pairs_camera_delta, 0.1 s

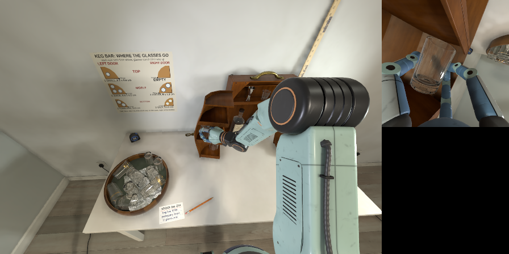R 68 32 762, -62 -12 77, -74 42 -53, 37, tips 0 -60 147, 8 7 148, -7 6 147. Base. Head -3 43. Camera 784, 0 -73 -68

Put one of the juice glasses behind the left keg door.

position x=+1 y=+4 z=+3 rotation rx=+0.1 ry=+0.1 rz=+0.0 grip=-15 thumb thumb_x=+0 thumb_y=+24 thumb_z=-1 index index_x=-9 index_y=-14 index_z=-7 middle middle_x=+8 middle_y=-10 middle_z=-6 | base forward=+0 left=+0 turn_left=+0.0
